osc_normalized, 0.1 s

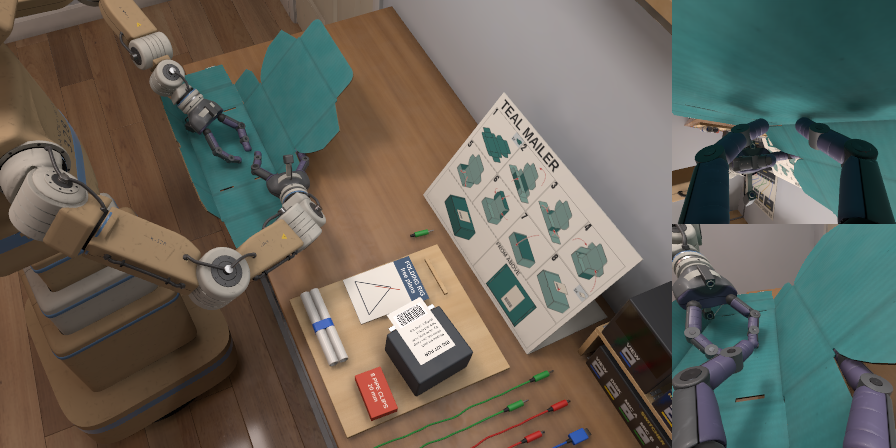R 489 -147 794, 23 95 -21, 96 -26 -13, 68, tips 0 -39 146, 0 46 147. L 437 -72 758, 33 -74 -58, 85 50 -14, 26, tips 0 20 144, 0 -23 146. Base. Camera 112 -1004 1910, 29 46 -84, 84 -54 -1

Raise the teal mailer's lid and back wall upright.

[-0.051, 0.019, -0.007, -0.049, -0.126, -0.027, 0.19, 0.000, 0.000, 0.000, 0.000, -0.006, -0.003, 0.000, 0.000, 0.000, 0.000, 0.000, 0.000, 0.42, 0.000, 0.007, 0.002, 0.000, 0.000, 0.000, 0.000, 0.000, 0.000]
